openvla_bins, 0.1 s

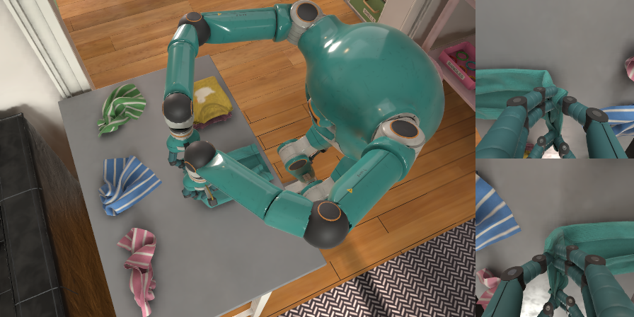R -146 16 1080, -1 58 82, 91 -32 24, 0, tips 0 -9 146, 12 6 146, -12 4 146. L -103 95 1035, -9 42 90, -91 33 -24, 0, tips 0 8 145, 12 -4 146, -12 -4 146. Base. Camera 1740, 2 -50 -87

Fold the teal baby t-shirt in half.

135 124 127 127 126 129 0 128 128 128 128 128 128 128 128 128 135 124 128 126 127 128 0 128 128 128 128 128 128 128 128 128 128 128 128
